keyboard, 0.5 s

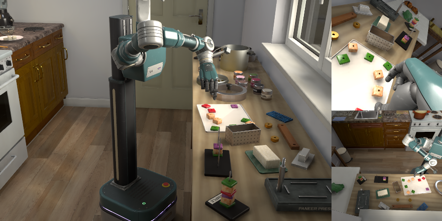R 216 535 1477, 11 99 0, 6 -1 -100, 30, tips 15 15 125, 15 78 125, 6 44 74, -10 40 66, -21 39 60. Base. Camera 1500, 0 38 92, 100 -1 0

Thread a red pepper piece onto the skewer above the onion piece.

> d3 f58 w41 q1 x1
